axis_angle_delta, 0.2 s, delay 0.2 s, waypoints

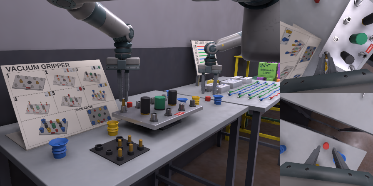R 490 -472 54, 0 0 -100, -98 -21 0, 52. L 552 165 120, 0 0 -100, -78 -62 0, 10. Base. Camera -118 797 340, 66 -72 -21, -74 -68 0

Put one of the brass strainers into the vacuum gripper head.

right position: 0.0 0.0 0.0; rotation: 0.05 0.17 -0.98 0.2
left position: 0.0 0.0 -1.6; rotation: 0.72 0.11 -0.69 0.4; gripper: 0.0
base: 0.0 0.0 0.0
